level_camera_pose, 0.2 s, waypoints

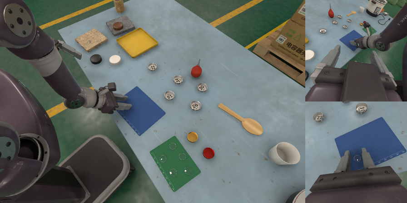R -144 596 341, 60 74 30, 45 0 -89, 36. L -325 428 415, 83 44 -33, -30 -13 -94, 94. Camera 627, -4 87 50, 100 5 0
R464649335560574530545500411036 L419607354583544467470487406094

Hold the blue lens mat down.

L419607354584544467470487406094
